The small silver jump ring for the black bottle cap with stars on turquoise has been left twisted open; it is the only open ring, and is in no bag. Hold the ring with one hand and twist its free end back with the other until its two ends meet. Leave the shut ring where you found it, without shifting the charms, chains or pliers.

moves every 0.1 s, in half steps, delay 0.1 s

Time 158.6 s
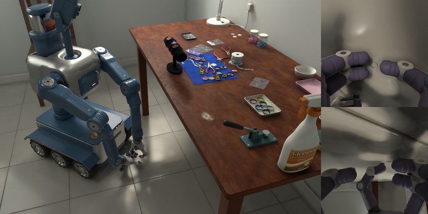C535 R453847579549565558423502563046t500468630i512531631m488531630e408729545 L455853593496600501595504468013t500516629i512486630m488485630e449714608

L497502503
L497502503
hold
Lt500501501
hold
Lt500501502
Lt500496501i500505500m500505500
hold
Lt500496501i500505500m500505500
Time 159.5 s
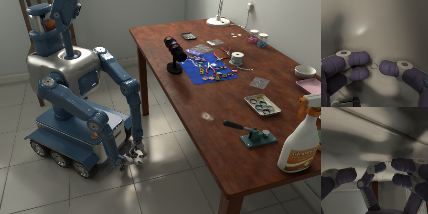C535 R453847579550565558423502563046t500468630i512531631m488531630e408729545 L455853593497600500595503468009t500514629i512487631m488487631e449715609

Lt500497501i500505500m500505500
Lt500497500i500505500m500505500
Lt500497500i500505500m500505500
Lt500496500
hold
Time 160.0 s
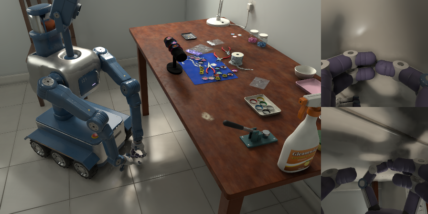C535 R453847579550565558423502563046t500468630i512531631m488531630e408729545 L455853593497600500595503468000t500509629i512494630m488494630e449715609

Lt500496500
Lt500500499i500501500m500502500
Lt500497498i500504498m500504498
Lt500495496i500506497m500506497
L496500501i500506497m500506497
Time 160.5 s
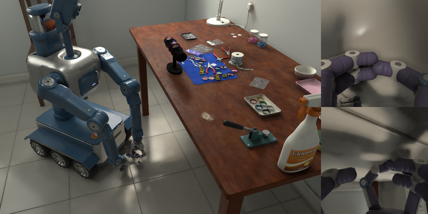C535 R453847579549565558423502563046t500468630i512531631m488531630e408729545 L455853593496600501595504468000t500506628i512496630m488496630e449715609

hold
Lt500496498
hold
hold
Lt500495498
Lt500497498i500502498m500502498
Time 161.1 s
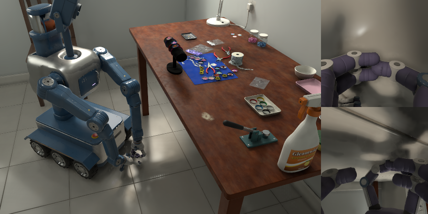C535 R453847579549565558423502563046t500468630i512531631m488531630e408729545 L455854593496600501595504468000t500505627i512498629m488498629e449715609

L496496501t500502500i500497500m500496500
Lt500508501i500490501m500490501
L496496501t500510503i500488502m500489502
L496496501t500508502
L494494502i500495501m500495501
